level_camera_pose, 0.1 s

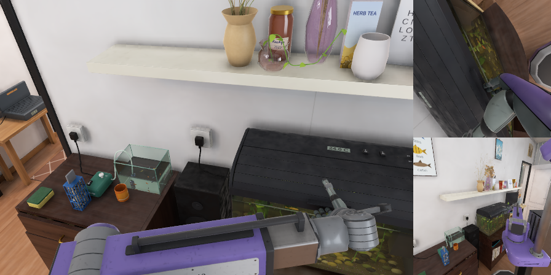R 296 666 614, -10 3 100, 14 99 -1, 93, tips 15 -10 122, 21 103 119, 4 105 123, -13 105 119, -28 102 98. Camera 980, -4 58 82, 100 6 0
R574666404490503600514599499093t500500500i500500500m500500500r500500500l500500500

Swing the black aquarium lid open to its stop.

R574661402487496599511599505093
